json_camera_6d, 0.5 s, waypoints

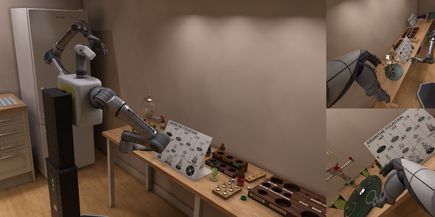R -152 245 2055, -6 5 100, 100 2 6, 81, tips 11 2 134, 25 99 136, 7 99 135, -11 44 71. L -500 -415 2131, 0 99 13, -99 2 -15, 99, tips 9 6 133, 26 -109 135, 7 -109 135, -11 -44 72. Base. Camera 1782, 3 -95 -30
{"right": {"position": [-0.152, 0.245, 2.055], "rotation": [0.018, -0.999, 0.049, 0.998, 0.020, 0.061], "gripper": 0.081, "thumb": [0.011, 0.002, 0.134], "index": [0.025, 0.099, 0.136], "middle": [0.007, 0.099, 0.135], "ring": [-0.011, 0.044, 0.071]}, "left": {"position": [-0.500, -0.415, 2.131], "rotation": [0.146, 0.124, -0.981, -0.989, 0.018, -0.145], "gripper": 0.099, "thumb": [0.009, 0.006, 0.133], "index": [0.026, -0.109, 0.135], "middle": [0.007, -0.109, 0.135], "ring": [-0.011, -0.044, 0.072]}, "base": [0.000, 0.000, 0.000]}

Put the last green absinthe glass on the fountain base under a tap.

{"right": {"position": [-0.093, 0.298, 1.899], "rotation": [0.055, -0.997, 0.049, 0.997, 0.052, -0.051], "gripper": 0.081, "thumb": [0.011, 0.002, 0.134], "index": [0.025, 0.099, 0.136], "middle": [0.007, 0.099, 0.135], "ring": [-0.011, 0.044, 0.072]}, "left": {"position": [-0.499, -0.415, 2.131], "rotation": [0.147, 0.126, -0.981, -0.989, 0.018, -0.145], "gripper": 0.099, "thumb": [0.009, 0.007, 0.133], "index": [0.026, -0.109, 0.135], "middle": [0.007, -0.109, 0.135], "ring": [-0.011, -0.044, 0.072]}, "base": [0.000, 0.000, -0.001]}
